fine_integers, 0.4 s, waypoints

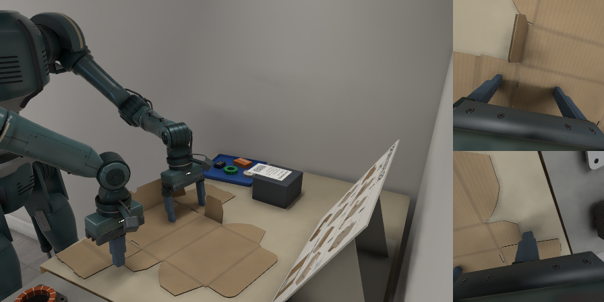R 496 -226 883, -1 0 -100, -41 -91 0, 0. L 544 45 866, 16 -7 -98, -40 -92 0, 104. Base. Camera 896 -819 1408, -25 89 -37, 96 28 3
49633,-22572,88348,-30708,6568,146,0,54446,4508,86620,30251,-6363,2739,10439,0,0,0

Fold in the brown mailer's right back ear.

49664,-22573,85925,-30724,6549,63,0,54441,4510,85543,30203,-6354,2692,10442,-40,23,-4
